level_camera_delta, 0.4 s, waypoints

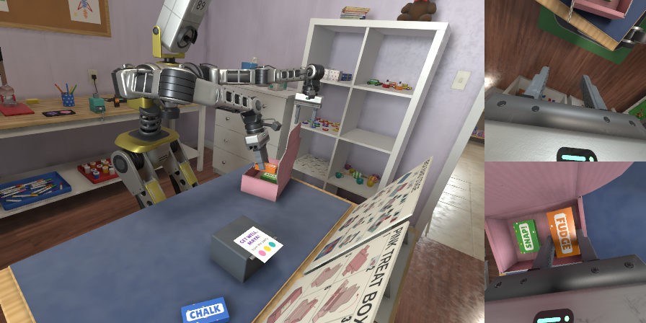R 118 374 830, 34 93 -14, -38 0 -92, 39. L 298 269 1076, 0 100 0, -91 0 41, 56. Base. Camera 494, 4 41 91, 99 -11 0

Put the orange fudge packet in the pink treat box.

R512567519501503501498 L500500500 B500500500
